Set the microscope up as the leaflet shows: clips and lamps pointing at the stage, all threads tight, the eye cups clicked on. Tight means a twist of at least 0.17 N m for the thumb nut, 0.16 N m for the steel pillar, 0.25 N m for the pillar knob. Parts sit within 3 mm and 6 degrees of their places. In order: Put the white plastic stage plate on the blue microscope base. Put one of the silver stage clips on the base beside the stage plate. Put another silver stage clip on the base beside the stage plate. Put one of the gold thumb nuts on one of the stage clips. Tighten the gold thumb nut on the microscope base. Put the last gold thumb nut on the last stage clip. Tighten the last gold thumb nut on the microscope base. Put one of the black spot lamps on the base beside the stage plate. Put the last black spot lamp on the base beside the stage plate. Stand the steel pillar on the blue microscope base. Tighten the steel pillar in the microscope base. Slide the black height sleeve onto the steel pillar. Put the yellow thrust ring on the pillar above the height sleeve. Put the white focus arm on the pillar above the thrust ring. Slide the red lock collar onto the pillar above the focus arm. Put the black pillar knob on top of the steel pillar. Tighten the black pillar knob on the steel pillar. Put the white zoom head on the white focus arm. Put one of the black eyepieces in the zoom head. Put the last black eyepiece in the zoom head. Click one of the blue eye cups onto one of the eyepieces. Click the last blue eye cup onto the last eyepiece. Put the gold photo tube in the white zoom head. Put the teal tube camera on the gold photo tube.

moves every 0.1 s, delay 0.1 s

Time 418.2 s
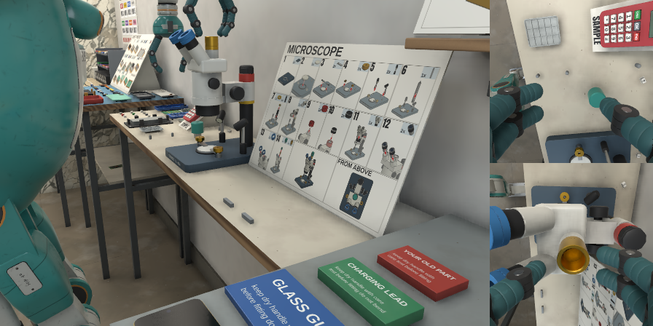C519 R480497492502600501583498555046t500468645i512531646m488531647e492448417 L444526555500600500594500534052t500535646i512466646m488467646e373458573

R525514449e512506449 L531548482
R526519446499500501500e508508446 L530545483
R526520446e504509446 L526540485
R526519447 L519528490
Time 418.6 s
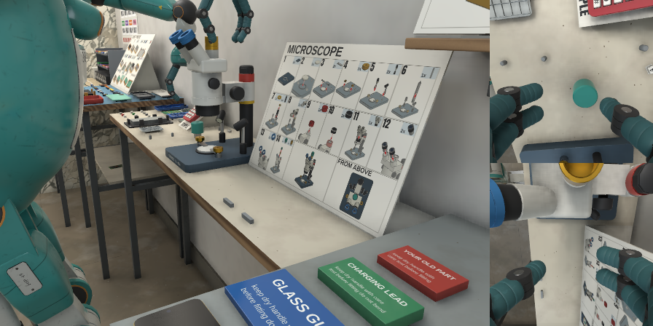C519 R490502471501600501583498555046t500468645i512531646m488531647e497450396 L457546548499600500594501534052t500535646i512466646m488467646e389470569

R525520446 L511519493
R526518446 L506508497
R526519447499500501500 L501503499
R524518451
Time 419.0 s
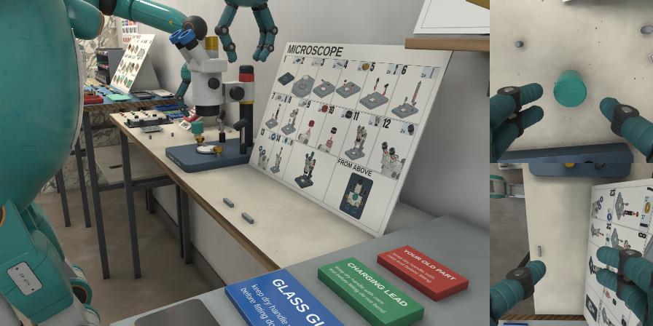C519 R502510448501600501583498555046t500468645i512531646m488531647e495454372 L464555544499600500594501534052t500535646i512466646m488467646e395476566

R520515457
R515511469
R510507480
R505503491
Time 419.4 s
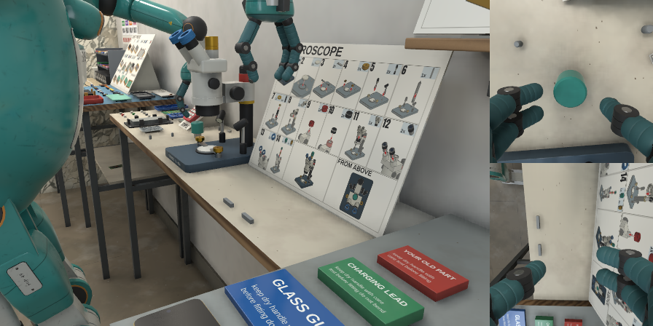C519 R511517429500600500583500555046t500468645i512531646m488531647e490456357 L463555544500600500594500534052t500535646i512466646m488467646e395476566

hold
hold
L500507500
L501514499
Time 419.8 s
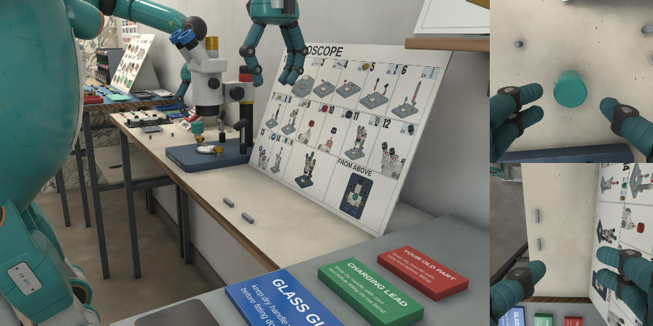C519 R513518427500600500583500555046t500468645i512531646m488531647e489456355 L463555544500600500594500534052t500535646i512466646m488467646e395476566

R500501500 L500518499
L500517500
L500514500
L500509500
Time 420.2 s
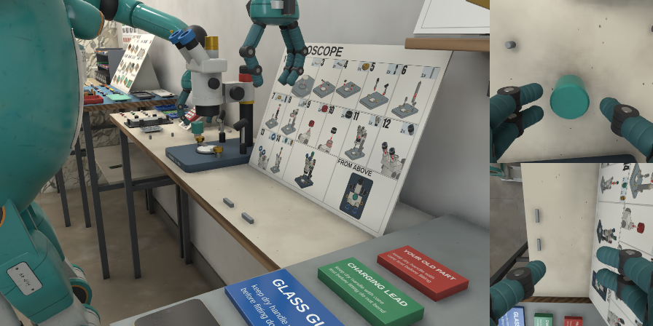C519 R513518427500600500583500555046t500468645i512531646m488531647e489456355 L464562544499600500594500534052t500535646i512466646m488467646e396480565

L500505500500500499500
hold
hold
Lt500496500i500504500m500504500
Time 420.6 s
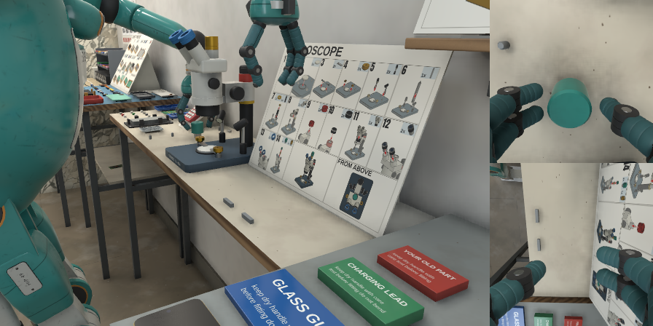C519 R513518427500600500583500555046t500468645i512531646m488531647e489456355 L464564544500600500594500534052t500535646i512466646m488467646e396481565

Lt500495500i500505500
Lt500495500m500504500
Lt500495500i500504500m500504500
Lt500495500i500504500m500504500
Lt500495500i500504500m500504500
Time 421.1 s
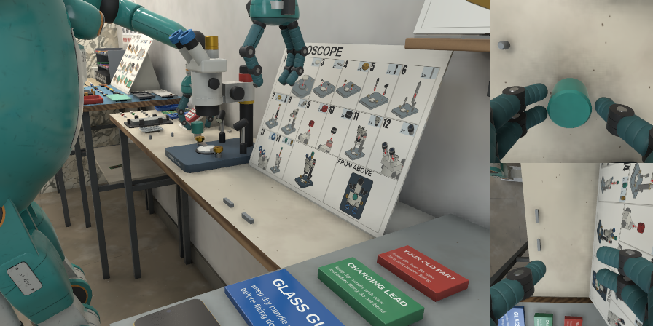C519 R513518427500600500583500555046t500468645i512531646m488531647e489456355 L464564544500600500594500534042t500530646i512471646m488471646e396481565

Lt500495500i500504500m500504500
Lt500495500i500504500m500504500
Lt500499500i500504500m500504500
Li500499500m500499500
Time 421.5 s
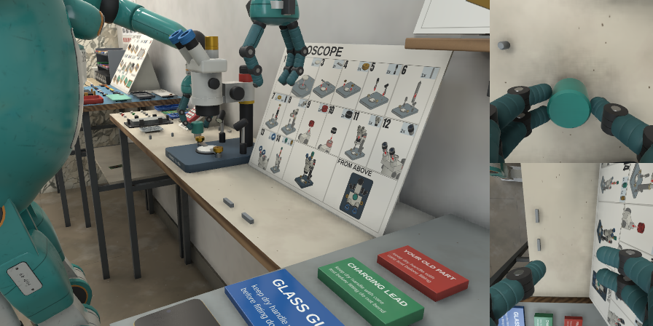C519 R513518427500600500583500555046t500468645i512531646m488531647e489456355 L464564544500600500594500534033t500525646i512475646m488475646e396481565

Lt500488496i500508498m500507498
Lt500476490i500516495m500516495
Lt500469485i500524491m500523492
Lt500471486
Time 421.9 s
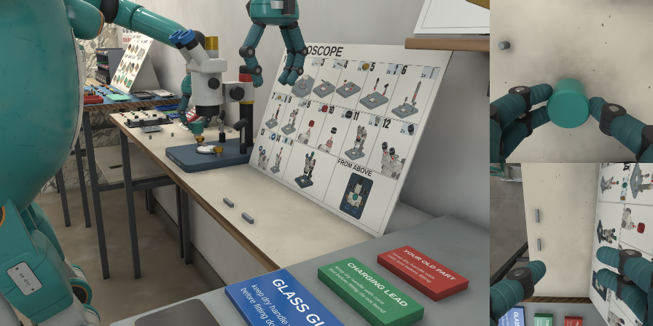C519 R513518427500600500583500555046t500468645i512531646m488531647e489456355 L464564544500600500594500534030t500522645i512475646m488476646e396481565

L500499500i500525491m500524492
L500494500
L500487501
L500481501t500472487
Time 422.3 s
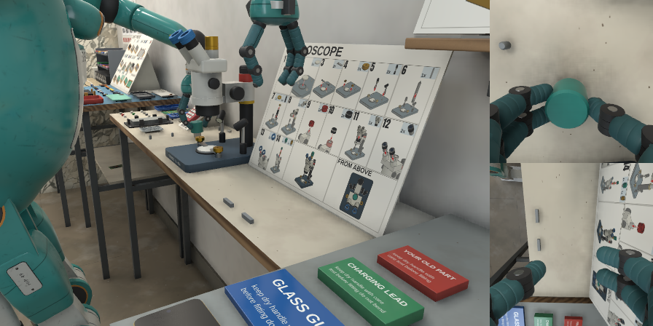C519 R513518427500600500583500555046t500468645i512531646m488531647e489456355 L464563544500600500594500534028t500521644i512476646m488476646e396481565

L501478500
L501481500
R500500500 L500486500
L500492500
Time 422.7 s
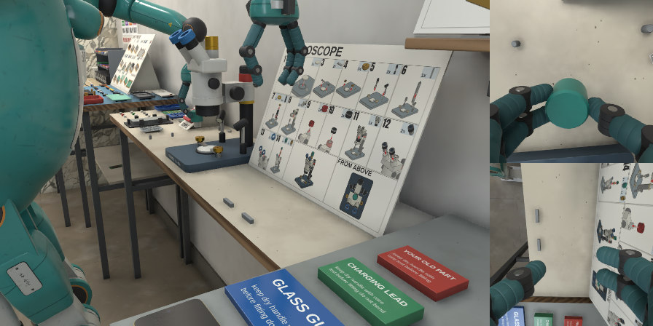C519 R513518427500600500583500555046t500468645i512531646m488531647e489456355 L464555544500600500594500534028t500521644i512476646m488476646e395476566

hold
hold
L502492496499499501500
L504482491499497501500e505488498
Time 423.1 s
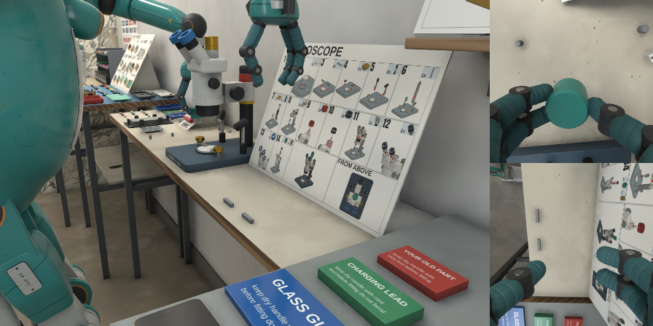C519 R513518427500600500583500555046t500468645i512531646m488531647e489456355 L464553544500600500594500534028t500521644i512476646m488476646e395475566

L506468484500495500500
L508457479500494500500
L510450476500493501500
L510448474499492501500
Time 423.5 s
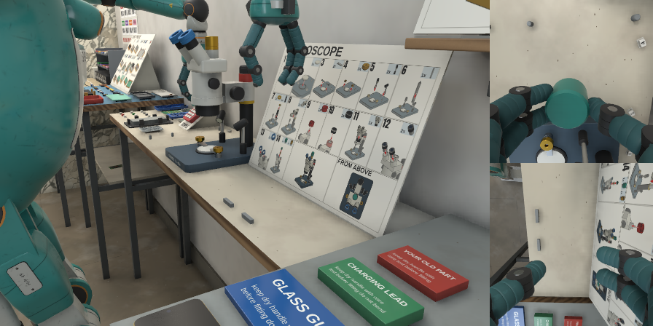C519 R513518427500600500583500555046t500468645i512531646m488531647e489456355 L466540538500600499591500541028t500521644i512476646m488476646e398468565

L510446473499492501500
L510445474499492501500
L511446474499492501500
L511446474500492501500
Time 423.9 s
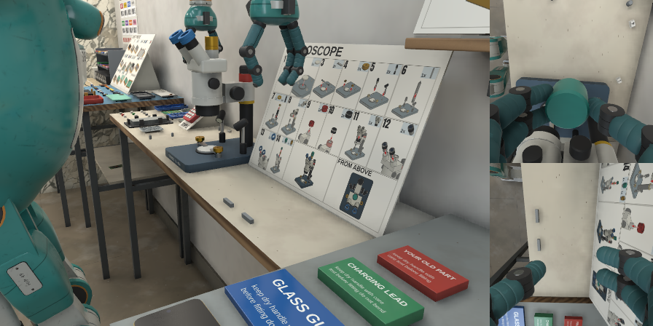C519 R513518427500600500583500555046t500468645i512531646m488531647e489456355 L470516526499600498586502551028t500521644i512476646m488476646e404457560

L511445473500492501500
L511447473499491501500
L512453470499491501500
L513462465499490501500t500473488m500524491
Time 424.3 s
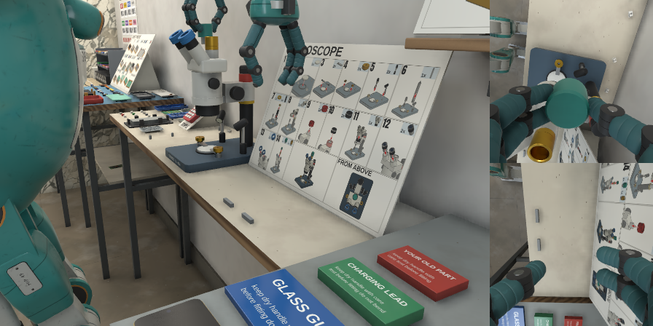C519 R513518427500600500583500555046t500468645i512531646m488531647e489456355 L475492514498600497578504562028t500521644i512476646m488476646e412445551

L514484461499489501500
L515504461499490500500
L512511469499492500500
L507509480500495500500
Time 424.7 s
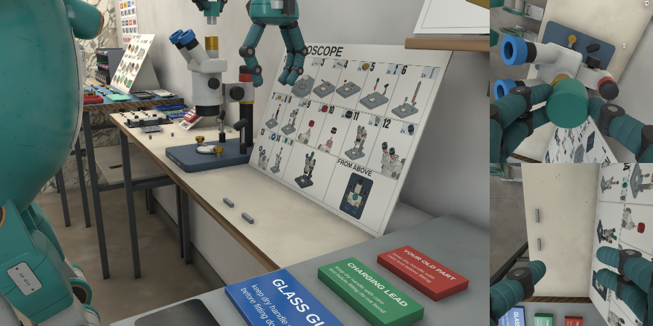C519 R513518427500600500583500555046t500468645i512531646m488531647e489456355 L481483498497600495568506573028t500522644i512476646m488476646e421440539

L503505491500498500500
hold
L500500500
hold
